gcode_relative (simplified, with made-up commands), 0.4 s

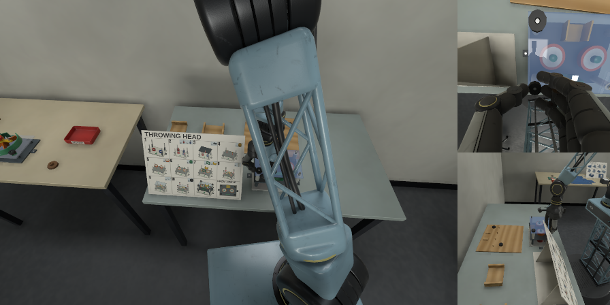R 495 10 972, 0 0 -100, -21 -98 0, 22, tips 0 -21 175, 30 14 176, 0 24 179, -30 14 176. Base. Camera 15 195 1714, 61 -8 -79, -12 -99 0

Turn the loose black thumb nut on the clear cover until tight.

G91 G1 X-0.4 Y-0.9 Z0.6 A-0.1 B0.0 C-3.2 S8.3
M100 (thumb) 0.0 -6.4 2.5
M100 (index) 0.0 1.0 1.0
M100 (middle) 0.0 6.3 1.6
M100 (ring) 0.0 1.6 0.7
